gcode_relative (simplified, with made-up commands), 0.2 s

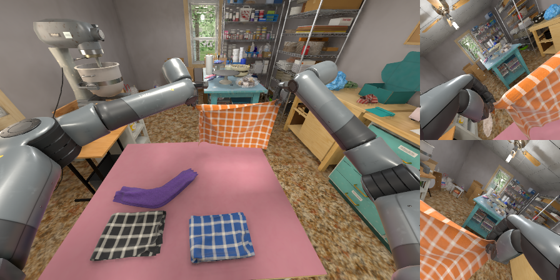R 774 -317 457, 28 7 -96, 96 3 28, 0, tips 16 47 120, 24 56 124, 6 56 124, -13 50 121. L 758 72 457, 24 -6 -97, -97 4 -24, 0, tips 16 -50 120, 24 -58 125, 6 -51 123, -13 -50 121. Base. Head 0 37. Camera 137 0 719, 80 0 -60, 0 -100 0

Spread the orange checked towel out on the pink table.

T1 G91 G1 X10.6 Y15.5 Z-9.9 A0.0 B-1.7 C0.5 S0.0
T2 G91 G1 X9.7 Y14.6 Z-10.1 A0.2 B-0.6 C-1.5 S0.0
